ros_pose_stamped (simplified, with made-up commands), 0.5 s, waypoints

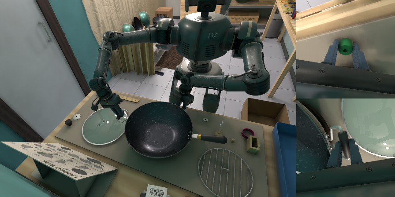R 530 -310 107, 0 34 -94, 2 -94 -34, 17. L 323 -30 25, 19 -9 -98, 49 87 1, 31. Base. Camera 954 110 748, -63 -35 -69, -39 91 -10
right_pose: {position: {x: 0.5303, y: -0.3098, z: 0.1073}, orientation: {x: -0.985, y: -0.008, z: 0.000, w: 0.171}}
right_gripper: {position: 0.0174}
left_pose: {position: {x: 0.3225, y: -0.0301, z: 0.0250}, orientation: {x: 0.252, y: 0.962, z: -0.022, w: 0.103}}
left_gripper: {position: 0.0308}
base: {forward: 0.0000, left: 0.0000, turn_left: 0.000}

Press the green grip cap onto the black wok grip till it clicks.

right_pose: {position: {x: 0.5301, y: -0.3097, z: 0.1076}, orientation: {x: -0.985, y: -0.008, z: -0.002, w: 0.174}}
right_gripper: {position: 0.0126}
left_pose: {position: {x: 0.3310, y: -0.0178, z: 0.0845}, orientation: {x: 0.165, y: 0.979, z: -0.072, w: 0.098}}
left_gripper: {position: 0.0003}
base: {forward: 0.0000, left: -0.0001, turn_left: 0.000}
